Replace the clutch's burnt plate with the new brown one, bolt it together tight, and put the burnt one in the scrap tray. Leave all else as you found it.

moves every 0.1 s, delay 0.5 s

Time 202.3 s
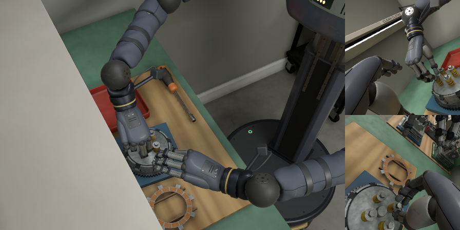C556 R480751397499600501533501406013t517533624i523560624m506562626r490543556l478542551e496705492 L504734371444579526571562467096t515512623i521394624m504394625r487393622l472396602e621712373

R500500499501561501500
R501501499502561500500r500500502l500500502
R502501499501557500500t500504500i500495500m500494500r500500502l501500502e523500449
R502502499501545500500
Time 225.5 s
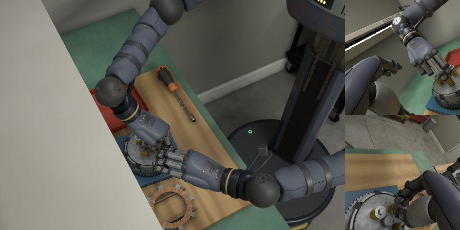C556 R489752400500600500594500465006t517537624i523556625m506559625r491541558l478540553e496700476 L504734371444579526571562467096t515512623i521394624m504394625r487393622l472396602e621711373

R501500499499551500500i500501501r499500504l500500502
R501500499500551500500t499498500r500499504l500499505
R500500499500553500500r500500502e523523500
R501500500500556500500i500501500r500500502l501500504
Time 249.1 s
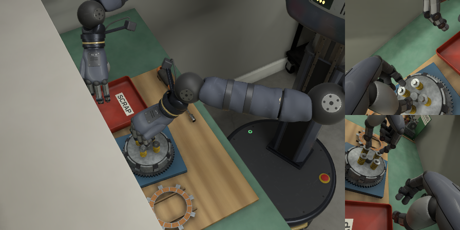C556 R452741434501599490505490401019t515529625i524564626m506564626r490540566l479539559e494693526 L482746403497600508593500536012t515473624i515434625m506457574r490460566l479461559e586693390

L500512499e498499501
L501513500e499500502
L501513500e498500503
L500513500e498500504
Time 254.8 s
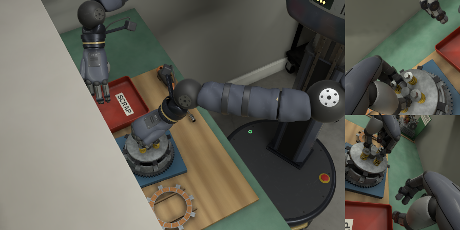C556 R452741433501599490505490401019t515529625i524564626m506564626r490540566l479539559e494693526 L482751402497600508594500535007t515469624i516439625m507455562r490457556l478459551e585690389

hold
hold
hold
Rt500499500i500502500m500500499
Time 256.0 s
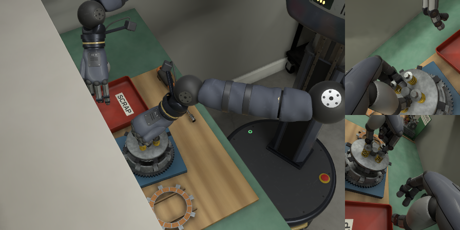C556 R452741433501599490505490401031t514520626i523577628m505554616r490540566l479539559e494693526 L483748402497600508594500535007t515469624i516439625m507455562r490457556l478459551e585689388

Rt500507501i500492501
Rt500511501i500489501 L501498500
Rt500514501i500488501 L503497499
Rt500511497i500487492 L505496497
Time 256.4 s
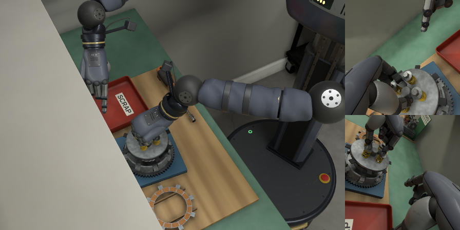C556 R452741433501599490505490401071t515489623i515605624m506544576r490540566l479539559e494693526 L483748403497600508594500535007t517469624i516439625m507455562r490457556l478459551e585689388

Rt500511491i500486486 L508496496
Rt500512483i501488484 L512496495
Rt500509486i501490490 L517496492
Rt501511491i501495496 L521497491
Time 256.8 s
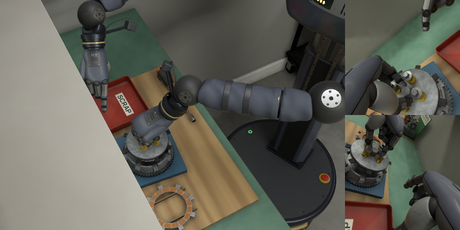C556 R452741433501599490505490401061t515495624i515598625m506543574r490540566l479539559e494693526 L483748403497600508594500535007t516469624i516439625m507455562r490457556l478459551e585689388

Rt500504497 L525498489e520502477
Rt500503499i500497500 L528499487t499487496e523501475
Rt500500499i500499499 L531499486
Rt500502499i500497499m500500499r500500499l500500499 L533499485
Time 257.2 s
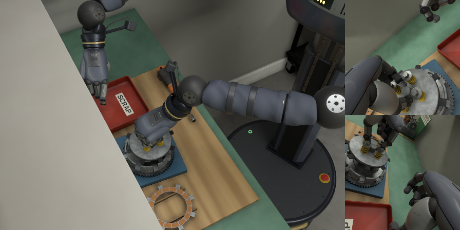C556 R452741433501599490505490401035t516511616i516580612m506543574r490540566l479539559e494693526 L486747401497600508594500535007t516469624i516439625m507455562r490457556l478459551e588690384

Ri500499500m500501500r499500500l500500501 L534499485
Ri500498500m500500499l500501500 L534501485
Rt501504499i501495499m500500498r500500498l500501498 L534503485
Rt500501500i500499500m500499500r501500500l501500500 L532505485e529500483
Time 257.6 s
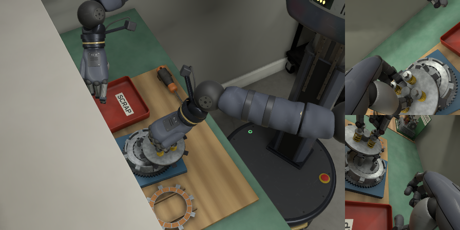C556 R452741433501599490505490401024t516519607i516574608m506543574r490540566l479539559e494693526 L496746396496600508594501535007t516469624i516439625m507455562r490457556l478459551e597691375

Ri500501501m500500501r500500501l500499501 L529508487
Rt500499501 L526510489
L522513490
Ri500501500 L518515492
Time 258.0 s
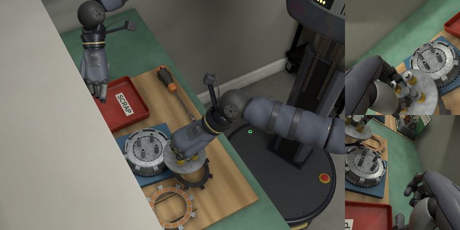C556 R452741433501599490505490401022t516521606i517572607m506544574r490540566l479539560e494693526 L510747390496600508594501535007t515469624i516438625m507455562r490457556l478459551e610694365

R500500500 L514517494
L510518496
R502501497500503500500 L506519497
R504501492500508500500 L503519499
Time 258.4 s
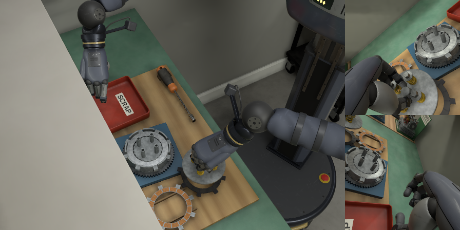C556 R452741433501599490505490401020t516522606i517571608m506543574r490540566l479539560e494693526 L522750384497600508594500535007t515469624i516438625m507455562r490457556l478459551e622695359

R506503487501513500500 L501518499
R508504484501516499500 L501516500e498504504
R509504483501518499500 L500513500
R509504483501518500500 L500511500500500500500
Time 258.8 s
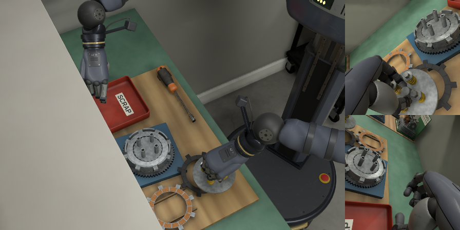C556 R452741433501599490505490401020t517522607i517572608m506544574r490540566l478539560e494693526 L529757381497600508594500535007t515469624i516438625m507455562r490457556l478459551e629698359

R509503482501518500500 L501510500
R508503482501518499500 L501506501
R508504482501518499500 L501505500
R508505482501518499500
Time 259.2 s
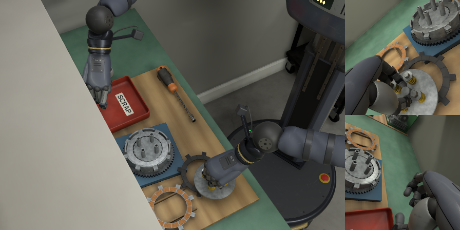C556 R455742429500600491489491401020t517522607i517572608m506544574r490540566l478539560e495694525 L529766381497600508594500535007t515469624i516438625m507455562r490457556l478459551e629701361

R508504482501518500500
R507504482501518500500
R507504482501518499500 L501505500t501493498i501505498
R507504482501518499500 Lt500499500i500500501
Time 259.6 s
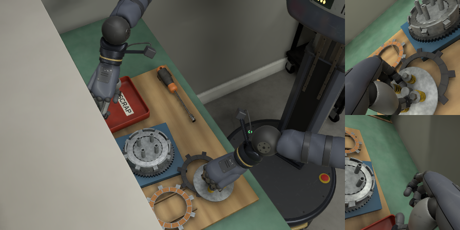C556 R458744421499600493463493407020t517522607i517572608m506544574r490540566l478539560e496698521 L529769381497600508594500535007t515469624i516439625m507455562r490457556l478459551e629702362

R508505482501518500500 Lt500501500i500498500
R508505482501518500500 Lt500503500i500497500
R508504482502518499500
R508504482502518499500 Li500499500
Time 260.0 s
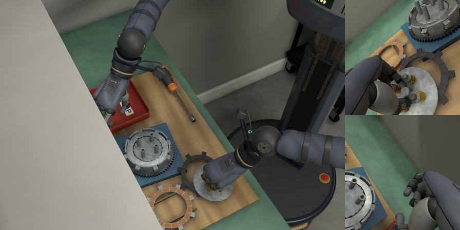C556 R462746414498600495440494420020t517522607i517572608m506544574r490540566l478539560e498705513 L529769381496600508594501535007t515470624i516440625m507455562r490457556l478459551e629702362

R508503483501516500500
R507503485501515500500
R504502489501511500500
hold
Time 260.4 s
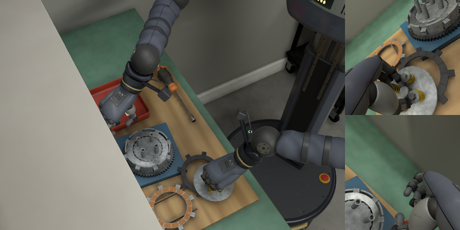C556 R465748406498600496421496439020t517522607i517572608m506544574r490540566l478539560e502712502 L529770381497600508594500535011t514471624i516437625m507455563r490457556l478459551e629703362

hold
R501500501
Li499499500
R500497500
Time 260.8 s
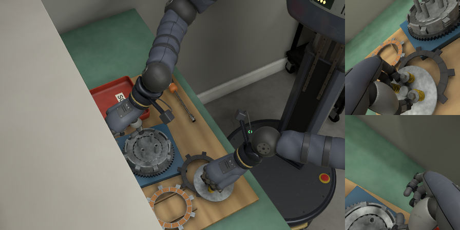C556 R468749399498600499408498460020t517522607i517572608m506544574r490540566l478539560e507716488 L529770381497600508594500535013t515473624i516436625m507455563r490457556l478459551e629703362

R500492500
R502490494e496495494
R507493483500499500500
R512497470500498499500
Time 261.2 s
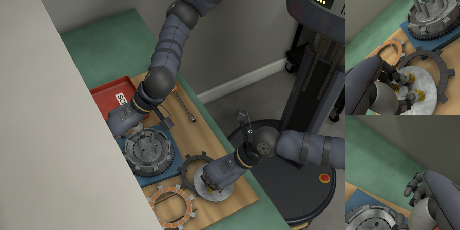C556 R469749398498600499407498464020t517522607i517572608m506544574r490540566l478539560e507716486 L529770381497600508594500535012t515473624i516437625m507455563r490457556l478459551e629703362

R517499459500498499500
R520500451500497500500
R522500447500497500500 L500500500i501500500
R523502446500497499500
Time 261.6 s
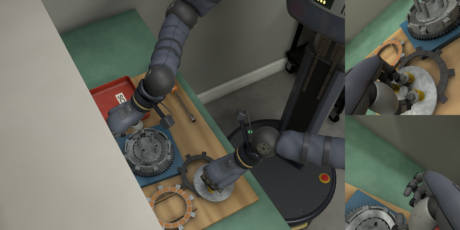C556 R469747397498600499407498464020t517522607i517572608m506544574r490540566l478539560e507715485 L529770381497600508594500535013t515473624i515436625m507455563r490457556l478459551e629703362

R522506448500497499500
R517515458500497500500
R510526475 Li500500501
R504529490
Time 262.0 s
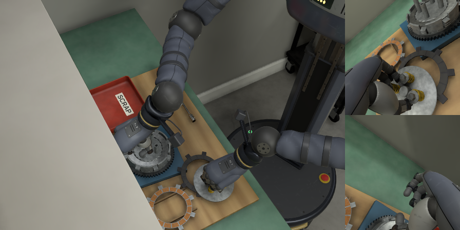C556 R475746381499600500408499461020t517522607i517572608m506544574r490540566l478539560e510714470 L529770381497600508594500535013t515473624i515436625m507455563r490457556l478459551e629703362

R501524498
R500515501 Li499500500
hold
hold
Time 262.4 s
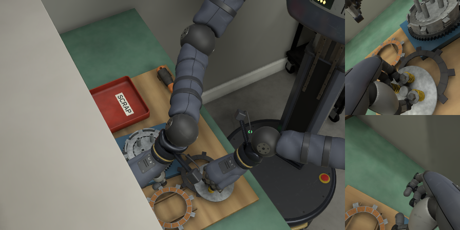C556 R484749360500600500410500457020t517522607i517572608m506544574r490540566l478539560e518708451 L529770381497600508594500535013t515473624i516436625m507455563r490457556l478459551e629703362

Li500499500
R499500500
hold
hold
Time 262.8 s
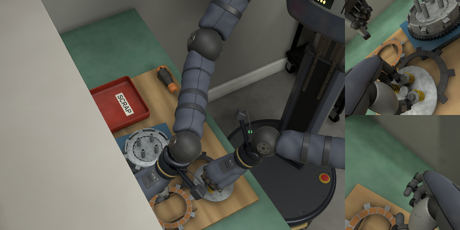C556 R486759357500600500410500456020t517522607i517572608m506544574r490540566l478539560e522708448 L529770381497600508594500535012t515473624i516437625m507455562r490457556l478459551e629703362

R500506500 Li500499499
R500513500
R500519500
R499522499 Li500500501m500500502r500501501l500501501
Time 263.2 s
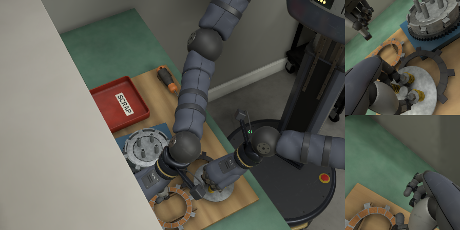C556 R485759357500600500410500456020t517522607i517572608m506544574r490540566l478539560e522708448 L529770381497600508594500535013t515473624i516437625m507455563r490457556l478459551e629703362

R500524500 Li500499501m500501505r500501502
R500523500 Lm500501505l500501501
R500519500 Lm500500502r500501502l500500502
R500513500 Lm500500501
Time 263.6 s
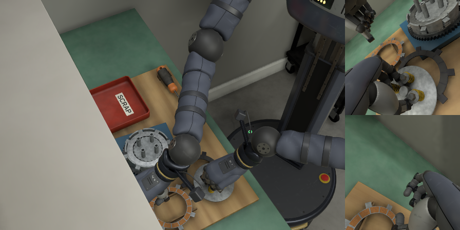C556 R485763357500600500410500456020t517522607i517572608m506544574r490540566l478539560e522709448 L529770381497600508594500535013t515473624i516436624m507455563r490457556l478459551e629703362

R500509500 Lr500500502
R500508500 Li499499500r500500502l501500502
R500504500
hold
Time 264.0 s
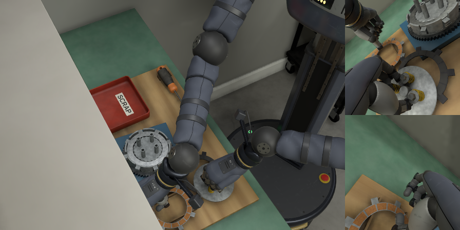C556 R485773357500600500410500456020t517522607i517572608m506544574r490540566l478539560e525709446 L529770381497600508594500535012t515473624i516436625m507456567r490458558l478460552e629703362

Ll500501500
Li500499501
Rt500504500i500496500
Rt501505500i501495500
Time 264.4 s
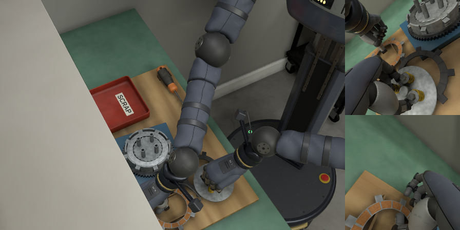C556 R485777357500600500410500456020t517522607i517572608m506544574r490540566l478539560e527708444 L529770381497600508594500535013t515473624i515435625m507456567r490458560l478460554e629703362

Ri501495500 Li500498500
Ri501495500
Rt500501500i500495500
Rt500502500i500495500
Rt500503500i500497500
Rt500501499i500498499r500500499
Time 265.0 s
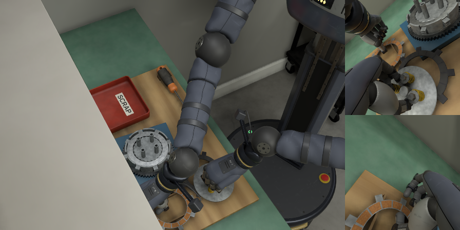C556 R485777357500600500410500456016t517525607i517569608m506544574r490540566l478539560e527708444 L529770381497600508594500535013t515473624i515435625m507456567r490459560l478460554e629703362

Rt500503498i501496497m500500497r500500497l501501498
hold
Rt500505498i501494498m500500497r500500497l501501497
Rt500503499i500495499m500500497r500500497
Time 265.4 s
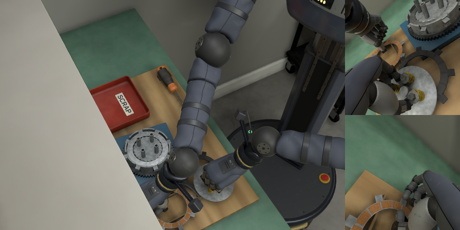C556 R485777357500600500410500456011t517527607i518563608m506544574r490540566l478539560e527708444 L529770381497600508594500535013t515473624i515435625m507456568r490459560l478460554e629703362

Rm500500497r500500497l500500498 Li499499501
Ri501495498m500500497r500500497l500500498
hold
Rm500500497r500501498l500501498
Li500499500
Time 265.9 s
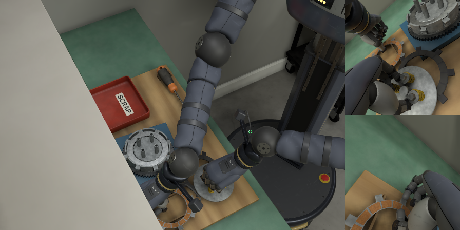C556 R485777357500600500410500456009t517529606i518563608m506544571r490540563l479540557e527708444 L529770381497600508594500535013t515473624i515435625m507456568r490459560l478460554e629703362

R500502500
hold
Li500499500
hold
hold
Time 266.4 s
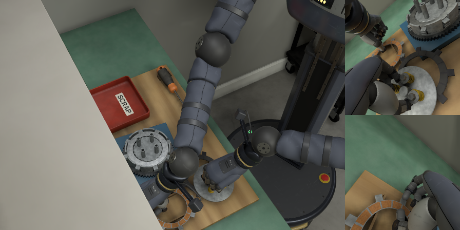C556 R485777357500600500410500456009t517529607i518563608m506544567r490540560l478540554e527708444 L529770381497600508594500535013t515473624i515435626m507456568r490459560l478460554e629703362

R498499499
R496495499
R497490499 Li500499499
R498485500e492499505
R499478500e490499506
R499470500
